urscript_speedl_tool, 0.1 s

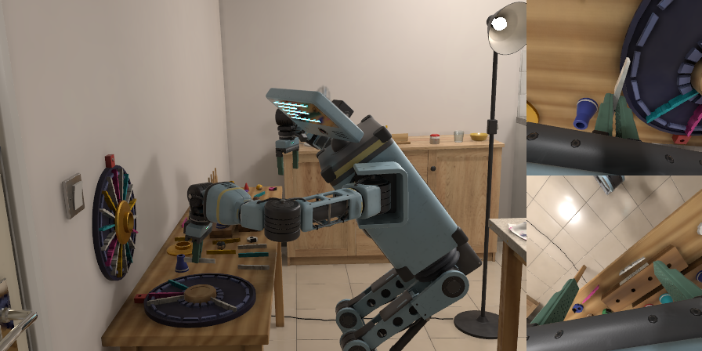R 79 464 2104, 1 100 0, -52 0 -85, 110. L -236 615 1570, -17 98 6, -24 1 -97, 6. Base. Camera 678, -1 23 97, 100 5 0

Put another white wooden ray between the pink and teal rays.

speedl(in_tool([0.000, 0.000, 0.000, 0.00, 0.00, 0.00]), a=5) # right
rq_move(0) # right
speedl(in_tool([-0.067, 0.228, -0.001, 0.07, 0.01, 0.29]), a=5) # left
rq_move(255) # left
set_base([0.000, 0.000, 0.00])
